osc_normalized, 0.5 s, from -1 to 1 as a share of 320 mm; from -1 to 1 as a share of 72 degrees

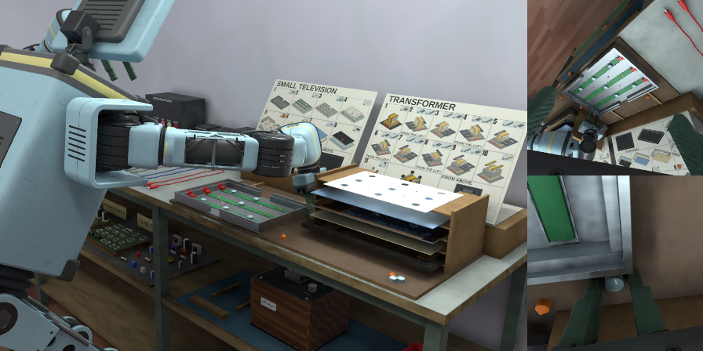R 626 -366 824, 4 -27 -96, 99 13 0, 27. L 368 190 1174, 17 -45 -88, 86 50 -9, 110. Base. Camera -547 -1266 1353, 70 66 -28, 69 -72 3

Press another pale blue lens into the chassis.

[0.001, -0.001, -0.001, 0.000, 0.000, 0.000, 0.84, 0.000, 0.000, 0.000, 0.000, 0.000, 0.000, -1.00, 0.000, 0.000, 0.000]
